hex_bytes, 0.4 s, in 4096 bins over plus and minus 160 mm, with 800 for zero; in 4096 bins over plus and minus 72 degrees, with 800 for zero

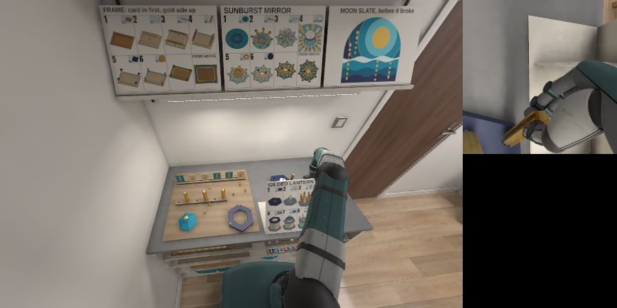R 435 791 578, -58 80 16, 52 52 -68, 4, tips 15 37 123, 24 55 125, 6 57 124. Base. Camera 1706, 0 68 74, 100 0 0

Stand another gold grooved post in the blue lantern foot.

77274780B7F883A7FDD6B7F377F81080C86E80F7FF85580B800800801
